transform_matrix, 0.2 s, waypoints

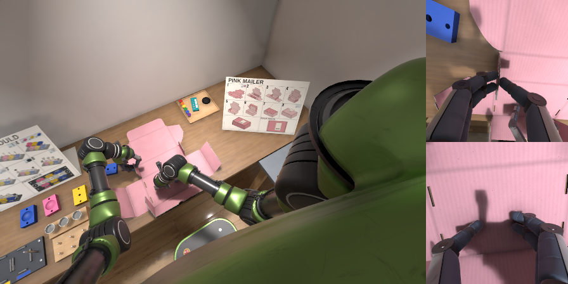R 439 9 22, 18 -5 -98, -1 -100 5, 50, tips 0 -34 146, 12 33 147, -12 33 147. L 578 120 79, -8 0 -100, -2 -100 0, 1, tips 0 11 145, 12 -7 147, -12 -7 147. Base. Camera 91 -34 914, 42 -26 -87, -52 -85 0
right matrix: 0.984 -0.014 0.177 0.439 -0.005 -0.999 -0.053 0.009 0.177 0.051 -0.983 0.022; gripper: 0.050; thumb: 0.000 -0.034 0.146; index: 0.012 0.033 0.147; middle: -0.012 0.033 0.147
left matrix: 0.997 -0.019 -0.079 0.578 -0.019 -1.000 0.001 0.120 -0.079 0.000 -0.997 0.079; gripper: 0.001; thumb: 0.000 0.011 0.145; index: 0.012 -0.007 0.147; middle: -0.012 -0.007 0.147
base: 0.000 0.000 0.000

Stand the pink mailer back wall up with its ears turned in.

right matrix: 0.985 -0.015 0.174 0.437 -0.002 -0.997 -0.072 0.007 0.174 0.070 -0.982 0.016; gripper: 0.053; thumb: 0.000 -0.037 0.147; index: 0.012 0.034 0.147; middle: -0.012 0.034 0.147
left matrix: 0.994 -0.019 0.111 0.552 -0.019 -1.000 -0.003 0.120 0.111 0.001 -0.994 0.089; gripper: 0.000; thumb: 0.000 -0.001 0.139; index: 0.012 0.003 0.143; middle: -0.012 -0.001 0.143
